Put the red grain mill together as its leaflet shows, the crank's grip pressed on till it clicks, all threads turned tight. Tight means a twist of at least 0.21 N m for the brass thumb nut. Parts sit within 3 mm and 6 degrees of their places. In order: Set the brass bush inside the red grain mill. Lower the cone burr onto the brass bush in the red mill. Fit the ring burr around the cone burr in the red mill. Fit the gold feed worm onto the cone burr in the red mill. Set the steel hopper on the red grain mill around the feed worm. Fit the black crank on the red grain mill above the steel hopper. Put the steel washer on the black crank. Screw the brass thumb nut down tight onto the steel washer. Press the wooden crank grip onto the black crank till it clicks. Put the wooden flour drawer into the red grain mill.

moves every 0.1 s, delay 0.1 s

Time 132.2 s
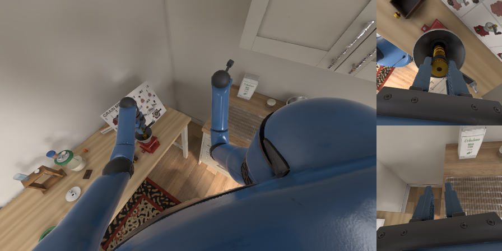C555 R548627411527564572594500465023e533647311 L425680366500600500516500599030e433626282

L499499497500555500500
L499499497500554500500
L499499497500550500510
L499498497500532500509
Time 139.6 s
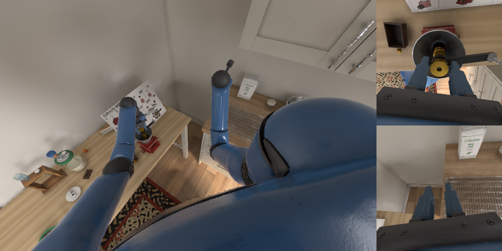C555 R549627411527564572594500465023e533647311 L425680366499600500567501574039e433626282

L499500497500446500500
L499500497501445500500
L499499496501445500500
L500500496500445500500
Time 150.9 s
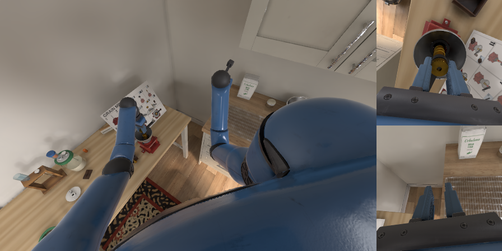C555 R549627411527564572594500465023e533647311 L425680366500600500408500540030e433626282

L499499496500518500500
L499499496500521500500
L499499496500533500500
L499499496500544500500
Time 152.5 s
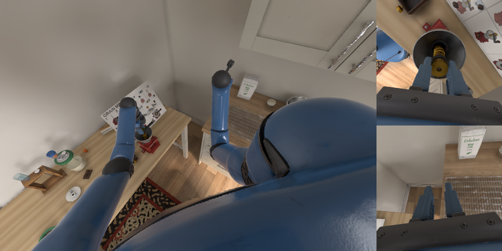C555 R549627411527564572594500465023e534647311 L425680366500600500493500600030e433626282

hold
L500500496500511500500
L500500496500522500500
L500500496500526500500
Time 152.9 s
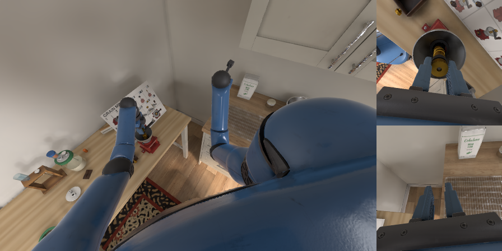C555 R549627411527564572594500465023e534647310 L425680366500600500504500600030e433626282

L500500496500527500500
L500500496500527499500
L500500496500525499500
L499500496501516500500
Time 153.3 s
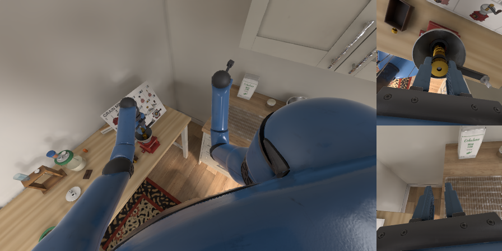C555 R549627411527564572594500465023e534647310 L425680366500600500542500591030e433626282

hold
R500500497 L499500496500499500500
hold
hold
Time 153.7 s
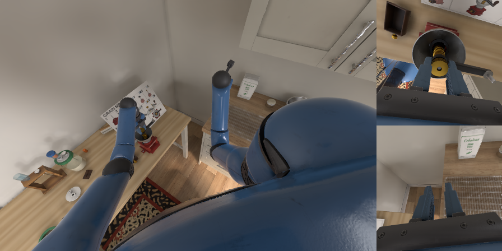C555 R549627411527564572594500465023e534647310 L425680366500600500548500587030e433626281

L500500496500500500500
hold
L500500496500501500500
L499500496500509500500
L499500496500520500500
L499500496500520500500
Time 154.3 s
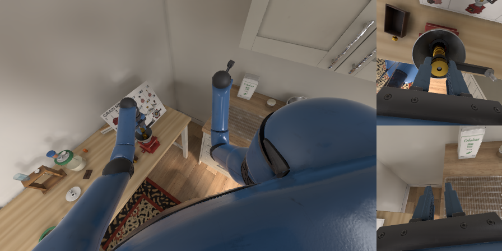C555 R549627411527564572594500465023e534647310 L425680366500600500556500583030e433626281

L500500496500514500500
L500500496500510500500
R498499498 L499499497500509500500
L499499497500509500500
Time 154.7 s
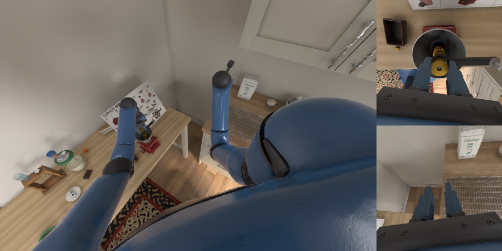C555 R549627411527564572594500465023e534647310 L425680365500600500572500570030e433626282

L499499497501510500500
L500499497501515500500
L500500496500521499500
L500500496500517499500
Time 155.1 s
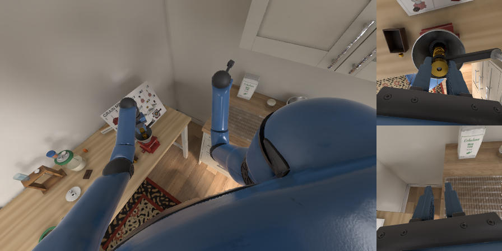C555 R549627411527564572594500465023e534647310 L425680365500600500584500555030e433626281

hold
hold
L499500497500501500510
L499500497500501500509
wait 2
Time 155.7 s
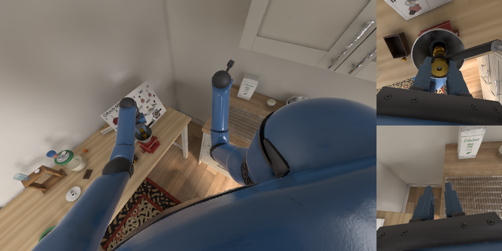C555 R549627411527564572594500465023e534647310 L425680366501600500589500546030e433626282

hold
hold
L500499496500499500500
L500499496500484500500
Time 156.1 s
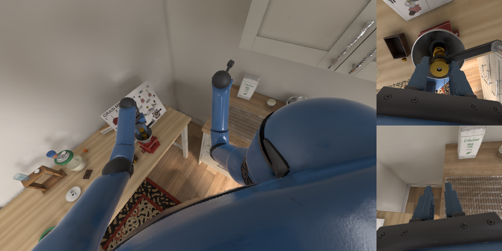C555 R549627411527564572594500465023e534647310 L425680365500600500589500545039e433626282

L500500497501465500500
L500500497501456500500
L500500496500454500500
L499500496499453500500
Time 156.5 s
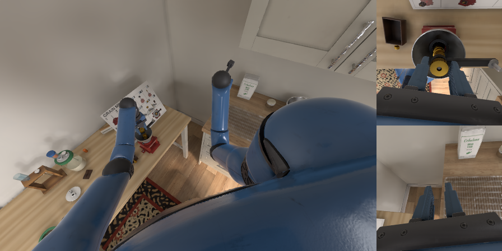C555 R549627411527564572594500465023e534647310 L425680366500600500562499578039e433626281

L499500496500453500500
L499500497500453500500
L500500497500453500500
L500499497500453500500
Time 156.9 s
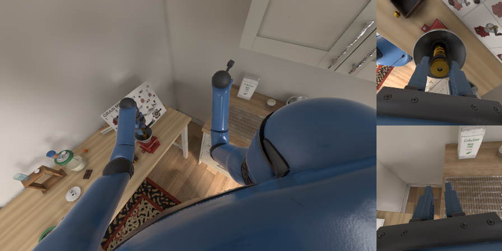C555 R549627411527564572594500465023e534647310 L425680365500600500496500600039e433626281

L500500496500453500500
L499500496500453500500
L499500496500453500500
L499500497500453500500
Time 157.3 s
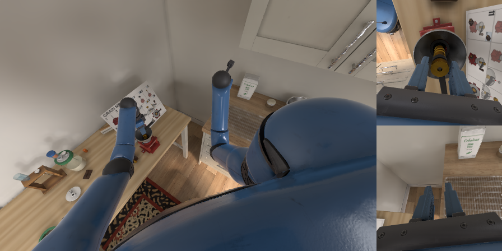C555 R549627411527564572594500465023e534647310 L425680365500600500431500573039e433626282

L500500497500454500500
L500499497500469500500
L500499496500488500500
hold
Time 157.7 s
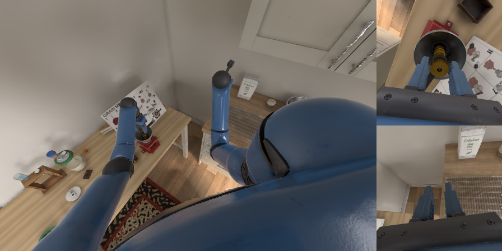C555 R549627411527564572594500465023e534647310 L425680366500600499402500520039e433626282

hold
L499500497501500500484
hold
hold
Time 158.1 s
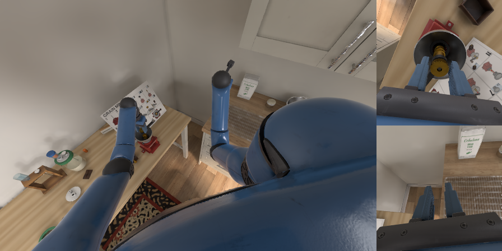C555 R549627411527564572594500465023e534647310 L425680366500600500402500517038e433626282

hold
L500500496500502500500
L500500496500517500500
L500500496500535500500
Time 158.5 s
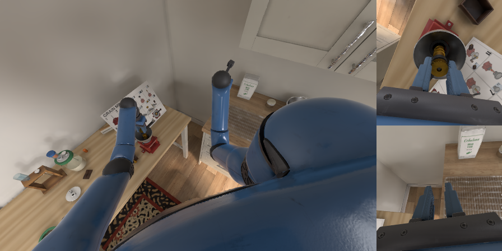C555 R549627411527564572594500465023e534647310 L425680365499600500402499521031e433626281

L500500497500535500490
L500500497500525500500
L500500497500519500500
L500500496500517500500
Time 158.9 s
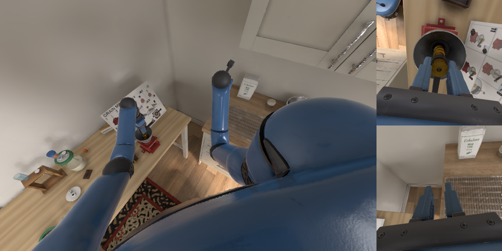C555 R549627411527564572594500465023e534647310 L425680366500600500421500561031e433626282

L500500496500516500500
L500499496500517500500
R500500497 L500500496500499500500
hold
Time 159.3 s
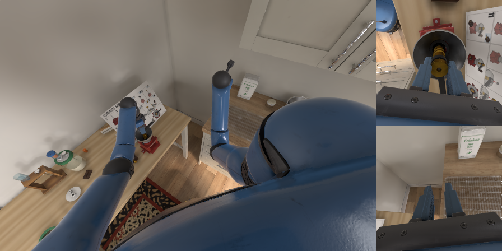C555 R549627411527564572594500465023e534647310 L425680365499600500436500577030e433626281

hold
hold
hold
L499500496500510500500
L499500496500521500500
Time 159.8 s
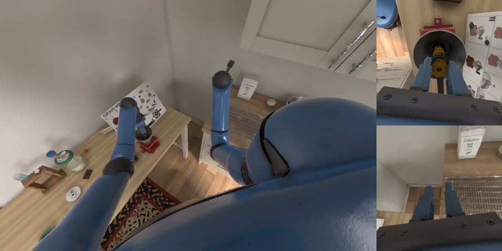C555 R549627411527564572594500465023e534647310 L425680366499600500431500573030e433626282

L500499496501526500500
R499499498 L500499497501527499500
L501499497500528499500
R501500497 L499499496500493501500
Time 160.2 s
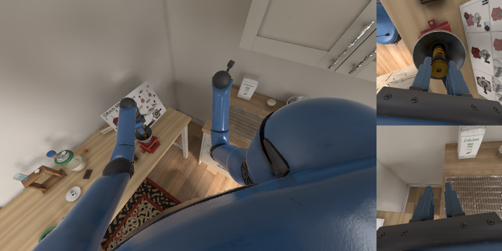C555 R549627411527564572594500465023e534647310 L425680365500600500460500592031e433626281

hold
L500500496501492500500
hold
hold
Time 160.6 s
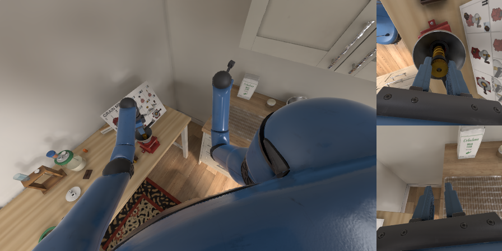C555 R550627410527564572594500465023e534648310 L425680365499600500455499589030e433626281

L500500496500500500512
hold
hold
hold
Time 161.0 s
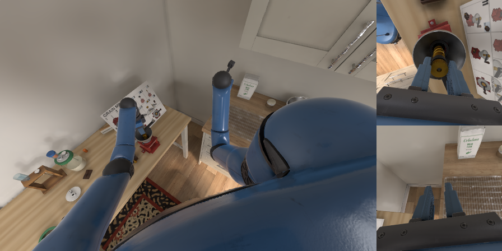C555 R550627411527564572594500465023e534648310 L425680365499600500454499589039e433626281

hold
hold
L498496497
L495487495501501501500
L488479491501502503508
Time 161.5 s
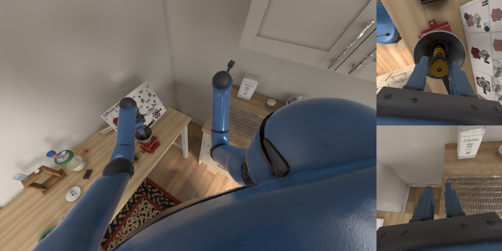C555 R550627411527564572594500465023e534648310 L424679365499600500455499589042e433626281

L473479482500504506500
L458483474500506510500
R498499497 L451491466500505512500
L449497462500504512500
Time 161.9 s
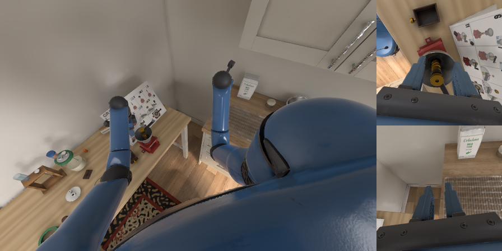C555 R550627411527564572594500465023e534648310 L411671357488599502461494592050e431631277

L450502459500502512500
L452506457499500512500
L455509455498499512500
L457511453498498512500
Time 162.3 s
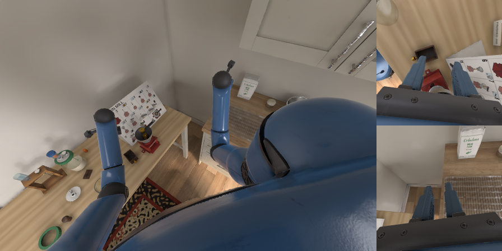C555 R550627410527564572594500465023e534648310 L390672340470595502465488593050e428642264

L459513451498497511500
L461514450497496510500
L463515449496496509500
L465516448495496509500
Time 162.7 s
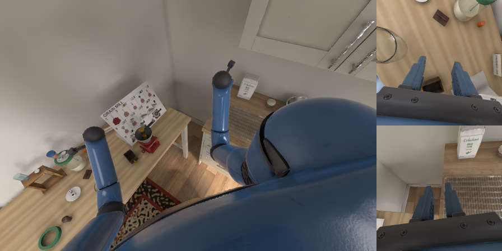C555 R550627410527564572594500465023e534648310 L373677319456590496463486592050e427650249

L468517448495496508500
L470518448495495508500
L471519447494495507500
L473521446493496507500
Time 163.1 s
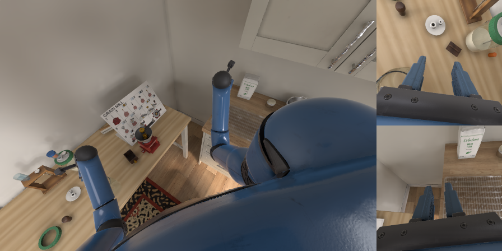C555 R550627410527564572594500465023e534648310 L359684297446583486459488590050e429655236

L475523446493496506500
L476524446493495505500
L477526447493495504500
L479530450494496503500
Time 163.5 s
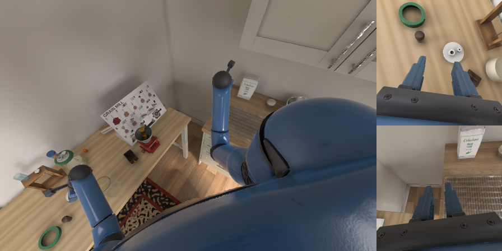C555 R550627410527564572594500465023e534648310 L348694273441576474453494588050e432658225

L480533454495497502500
L482532461495497501500
L487528473
L491521485499499500500
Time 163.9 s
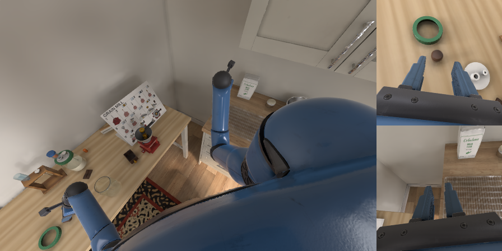C555 R550627411527564572594500465023e534648310 L341707255440572465449499586050e434659220

L496511494
hold
hold
hold
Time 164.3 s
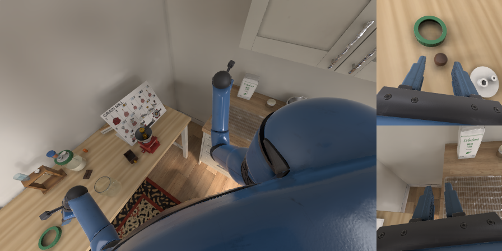C555 R550627410527564572594500465023e534648310 L339710253441572464449500586050e433659219

hold
L499502498
L498502499
L497502499
L498502499
hold
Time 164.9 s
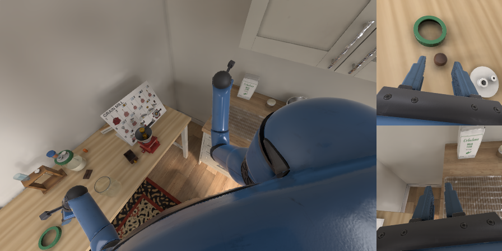C555 R550627410527564572594500465023e534648310 L339711253441572465449500586050e433659220

hold
L494507497
L488513496
L487517495
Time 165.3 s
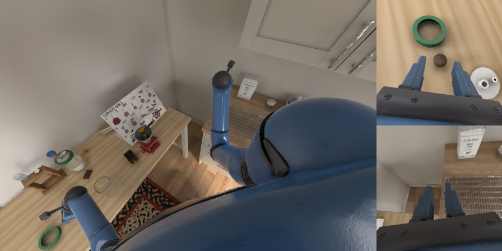C555 R549627410527564572594500465023e534648310 L337712252441572464449500586050e432659220

L488519494
L490518494
L492515496
L495513496
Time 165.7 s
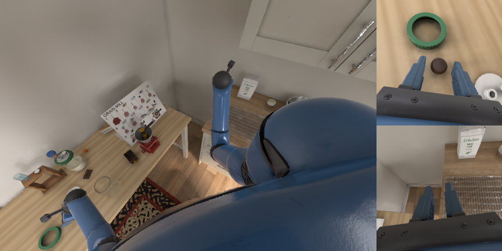C555 R550627410527564572594500465023e534648310 L333720250441572464449500586050e429658222

L496510496
hold
L499503499500500500500
L499502499500500500460
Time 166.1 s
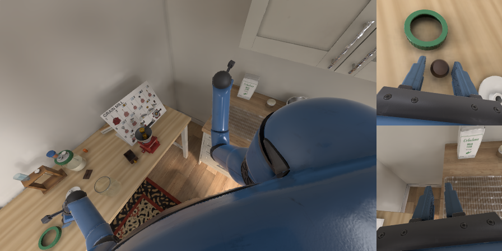C555 R550627410527564572594500465023e534648310 L332723250441572464449500586050e427658223

L499501499500500500460
L499501499500500500460
hold
L499502499500500500460
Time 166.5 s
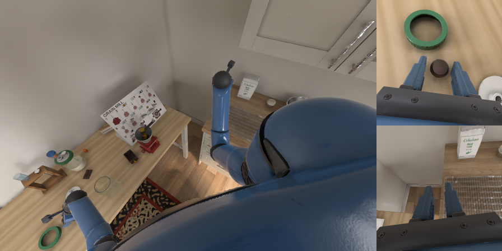C555 R550627410527564572594500465023e534648310 L332723250440572464448500586040e427658223

L499502499500500500467
hold
hold
L499490499
L500477500
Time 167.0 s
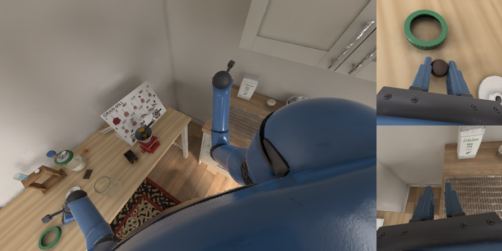C555 R550627410527564572594500465023e534648310 L332722250440572464448500586031e426658223

L503467507500503500500
L507462515499506501500
L512463528498509501500
L515467540498512501500
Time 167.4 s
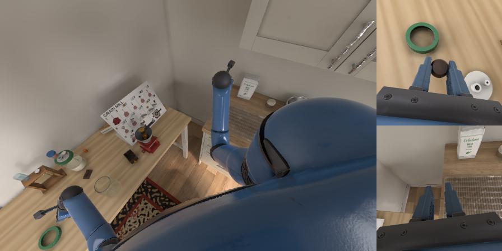C555 R550627411527564572594500465023e534648310 L334707255437571467454500589031e430659221

L518473547499514500500
L519477550500515500500
L520480552500515500500
L521483553500515500500
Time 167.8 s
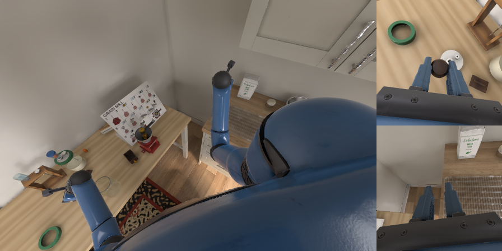C555 R550627410527564572594500465023e534648310 L343694277431570480474501596031e432659223

L522485553501515500500
L524486553501515500500
L526487553501515500500
L527488552501514500500
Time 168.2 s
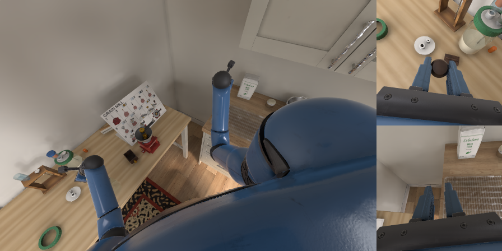C555 R550627410527564572594500465023e534648310 L353687301428570496496501600031e432658229

L528489551501514500500
L530489550501514500500
L531489550501514499500
L532489549501514499500
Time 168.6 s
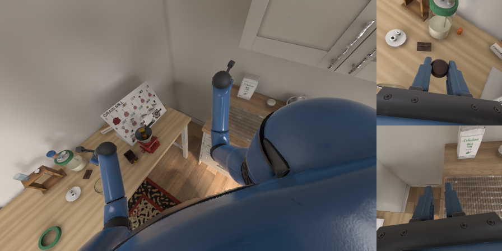C555 R550627410527564572594500465023e534648310 L367682324429569512517500599031e433656237

L534490548501514500500
L536491547501513500500
L537491546501513499500
L538490545501513499500
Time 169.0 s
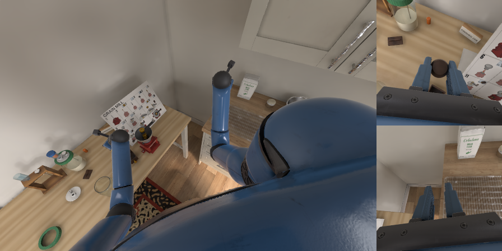C555 R550627410527564572594500465023e534648310 L382677346433569527536500593031e435652248

L539490543501513500500
L540491542501512500500
L542491541500512499500
L543491540500512499500
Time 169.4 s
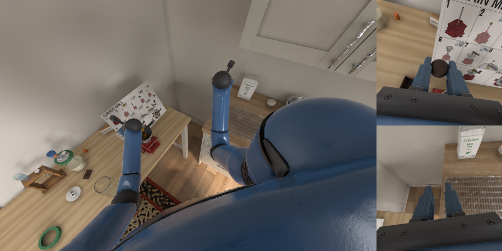C555 R550627410527564572594500465023e534648310 L400673366439569539553499585031e438647259

L544492538500512499500
L545492536500512499500
L545492533499512499500
L542493529499511499500
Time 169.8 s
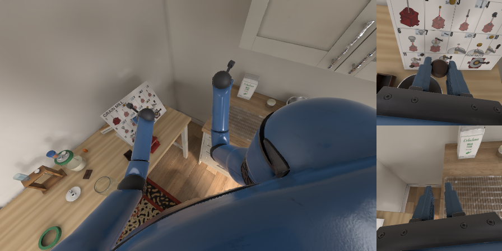C555 R550627410527564572594500465023e534648310 L420669384448570549568499574031e444639270

L532495520499508499500
L521497511499505499500
L510498504
hold
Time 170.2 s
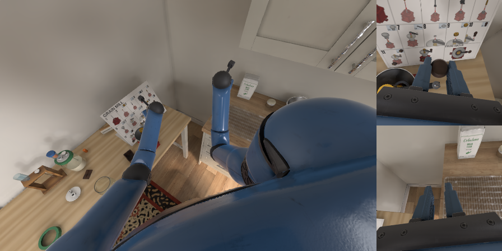C555 R549627410527564572594500465023e534648310 L433667393454572552575500566031e449631278

hold
L498500496500500500500
hold
L502500493
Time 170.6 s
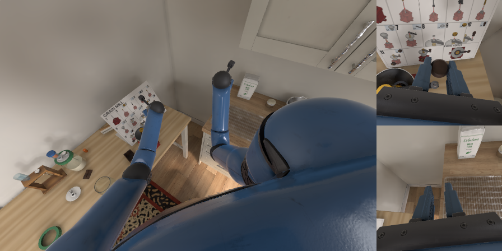C555 R550627410527564572594500465023e534648310 L433667393454572552575500566031e450630278

L508501487
L511502484
L508504487
L504505491
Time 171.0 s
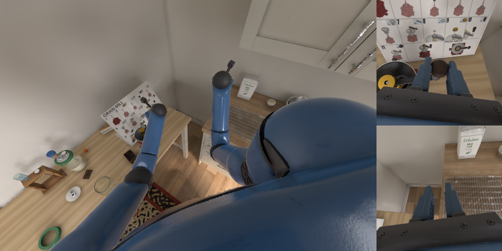C555 R550627410527564572594500465023e534648310 L437668389454572552575500566031e451633275

hold
hold
hold
hold
